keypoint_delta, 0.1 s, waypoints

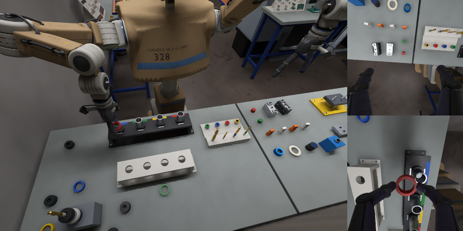R -235 558 351, -2 100 -2, -19 2 98, 38, tips 0 -25 145, 0 29 146. L 498 404 535, 0 100 0, -95 0 -31, 126, tips 0 75 146, 0 -74 147. Base. Camera 738, 2 81 59, 100 -2 0

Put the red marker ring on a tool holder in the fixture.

R551495516501501520509499493t500517494i500474492 L500500500499500500499501500 B500500500
